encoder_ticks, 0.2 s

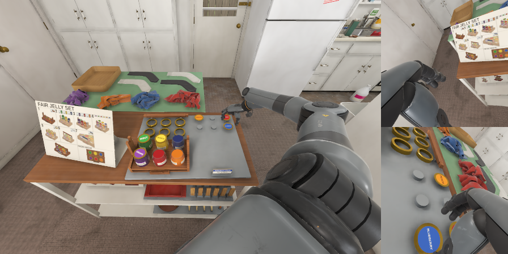R joints 19 79 -38 61 125 -42 -57, 512 -618 74, 2 2 -100, 95 32 3, 73, tips 16 2 124, 28 91 125, 6 91 125, -13 40 67. L joints -3 65 43 133 77 -103 25, 417 421 444, 0 0 -100, -100 0 0, 96, tips 17 13 122, 29 -106 123, 6 -107 125, -18 -107 121. Torso joints 736. Base. Head -35 46. Camera 117 -46 692, 57 -40 -72, -57 -82 0
2266,2944,1621,2743,3469,1572,1398,73,16,2,124,28,91,125,6,91,125,-13,40,67,2019,2791,2539,3564,2926,873,2329,96,17,13,122,29,-106,123,6,-107,125,-18,-107,121,736,0,0,2048,1653,2572

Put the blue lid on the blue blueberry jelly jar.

2267,2946,1619,2746,3466,1575,1402,73,16,2,124,28,92,125,6,91,125,-13,40,66,2019,2792,2538,3563,2926,873,2329,96,17,13,122,29,-106,123,6,-107,125,-18,-107,121,736,0,0,2048,1654,2572
